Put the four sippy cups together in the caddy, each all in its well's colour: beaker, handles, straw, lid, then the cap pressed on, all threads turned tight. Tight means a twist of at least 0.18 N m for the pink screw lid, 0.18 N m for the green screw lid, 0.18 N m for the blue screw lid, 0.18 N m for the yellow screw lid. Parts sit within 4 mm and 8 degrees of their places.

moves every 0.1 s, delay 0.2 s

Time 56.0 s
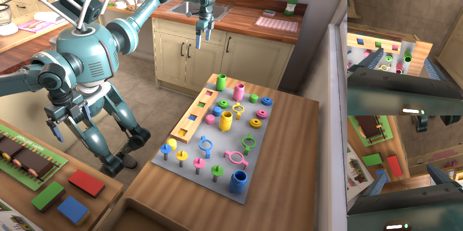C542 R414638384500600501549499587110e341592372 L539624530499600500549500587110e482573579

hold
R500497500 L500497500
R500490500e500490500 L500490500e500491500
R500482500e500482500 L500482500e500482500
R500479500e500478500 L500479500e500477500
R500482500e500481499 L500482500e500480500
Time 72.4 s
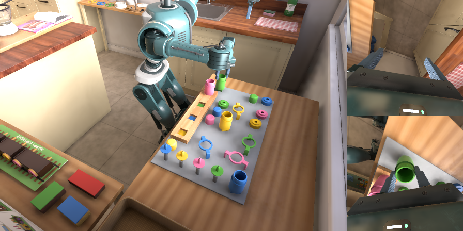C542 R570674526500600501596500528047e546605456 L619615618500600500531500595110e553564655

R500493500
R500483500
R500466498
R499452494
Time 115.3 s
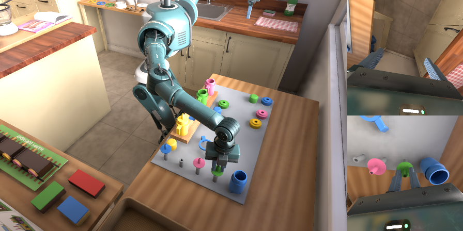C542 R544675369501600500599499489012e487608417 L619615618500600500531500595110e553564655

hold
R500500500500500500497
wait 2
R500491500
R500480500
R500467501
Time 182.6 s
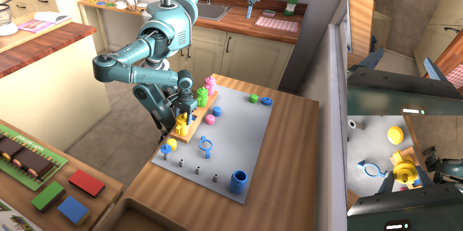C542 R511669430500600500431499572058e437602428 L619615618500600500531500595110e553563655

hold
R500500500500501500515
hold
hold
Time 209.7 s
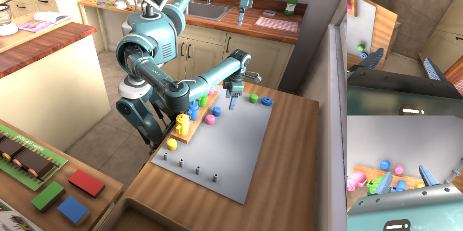C542 R574652438499600501502501400072e509608400 L599615586500600500529500596110e532564621

R555501479
R542504483
R528508489
R514507494
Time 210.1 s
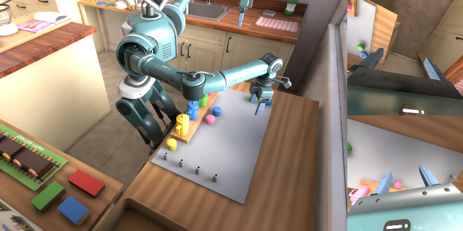C542 R594651430500600501502501400072e523606414 L599615586500600500529500596110e532564621

hold
hold
hold
hold
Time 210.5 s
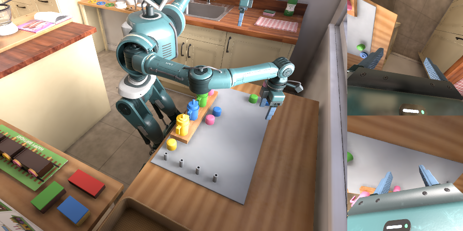C542 R599653428500600501502501400072e525606417 L599615586500600500529500596110e532564621

B500502500
B501505500
B502510500
R501500501 B503514500
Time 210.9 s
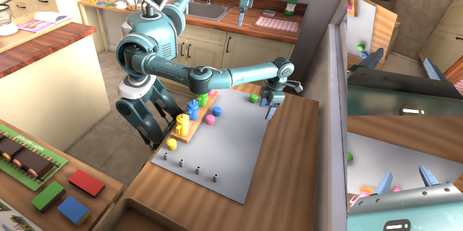C542 R600653429501600500502500400072e525606418 L599615587500600500529500596110e533564622

B503518500
B503522500
B504526500
B505529500
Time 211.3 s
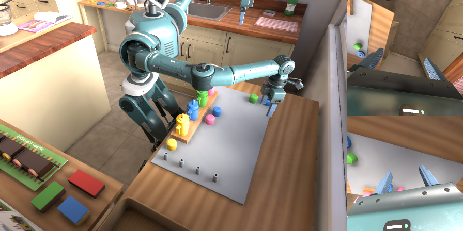C542 R603654435501600500502500400072e529606424 L602615593500600500529500596110e536564628

B506531500
B506534501
B506536501
B506538500
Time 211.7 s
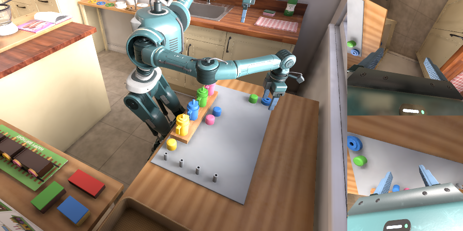C542 R609654447501600500502500400072e535606436 L608615605500600500529500596110e542564640

B507539500
B507540500
B507540500
B507540500
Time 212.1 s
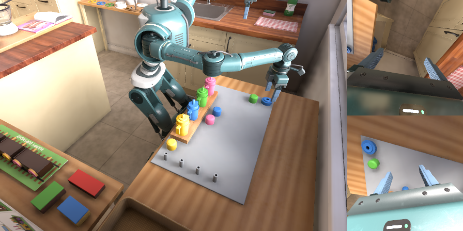C542 R618654464501600500502500400072e542606450 L617615621499600500529500596110e549564655

B507539500
B506537500
B506536500
B505534501
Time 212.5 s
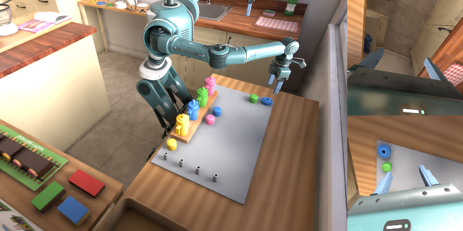C542 R625654478500600500502500400072e549606465 L624615636499600500529500596110e557564670

B505531501
B505528500
B505525500
B504521500
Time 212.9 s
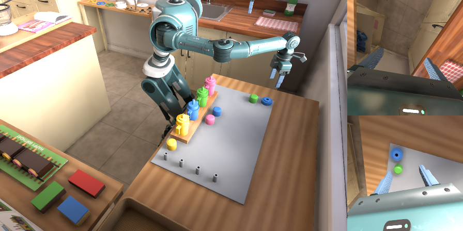C542 R630653489501600500502500400072e556606477 L629615647500600500529501596110e562564682

B503517500
B502513500
B501508500
B500504500
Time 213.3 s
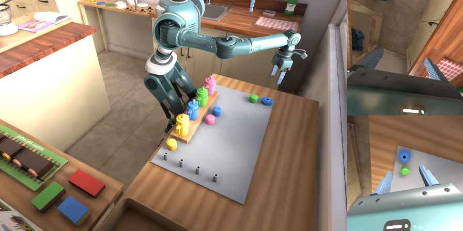C542 R634653496501600500502500400072e559606484 L633615653499600500529501596110e566564689

hold
hold
hold
R500508500
